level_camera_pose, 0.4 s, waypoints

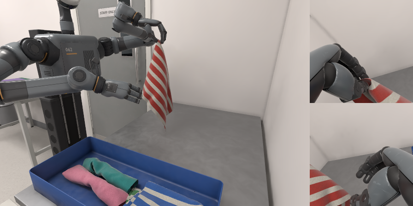R -90 195 696, 45 51 73, 86 -1 -52, 34, tips 16 22 124, 26 72 125, 6 72 125, -15 72 121. L 23 -15 879, 39 92 -2, -92 39 5, 0, tips 17 -42 122, 24 -56 124, 6 -59 124, -13 -53 121. Base. Camera 1260, 0 32 95, 100 0 0
R478549424545551573586499448034t500500500i500500500m500500500r500500500 L506496470539592498408539505000t500500500i500500500m500500500r500500500 B500500500

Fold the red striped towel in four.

R478549424546549574585499448033 L506496470537593506409538485000t502485494i499511496m500505498r500499500
